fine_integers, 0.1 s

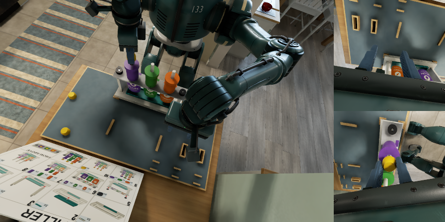R 376 -96 1022, 1 0 -100, -93 -36 -1, 29. L 558 126 991, 1 0 -100, -6 -100 0, 50. Base. Camera 702 63 1416, -41 2 -91, -28 95 14
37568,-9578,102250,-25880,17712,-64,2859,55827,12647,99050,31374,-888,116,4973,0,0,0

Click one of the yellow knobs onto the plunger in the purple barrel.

37580,-9582,102201,-25873,17703,59,3959,55906,12617,99024,31373,-887,96,4974,5,-3,1
